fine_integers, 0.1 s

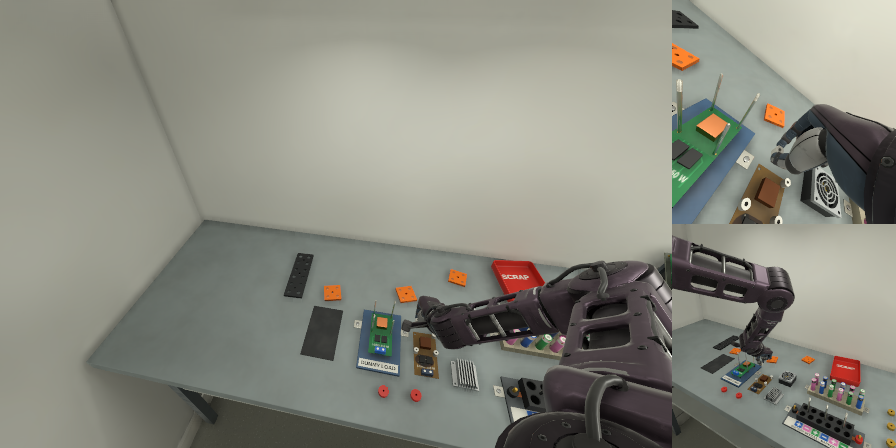R 404 -396 73, 12 4 -99, 82 -57 8, 1, tips 12 29 104, 13 49 105, 5 37 56, -8 34 50, -18 34 45. Base. Camera 127 -38 758, 69 -30 -66, -41 -91 0
40354,-39635,7293,27554,14542,1939,103,1245,2930,10430,1322,4904,10542,530,3682,5565,-814,3378,4998,-1785,3379,4489,0,0,0

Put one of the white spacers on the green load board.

41563,-38732,11949,27137,15399,1958,60,1343,3643,10235,1418,4239,10339,525,3674,5542,-814,3478,4904,-1785,3476,4394,-8,-3,1
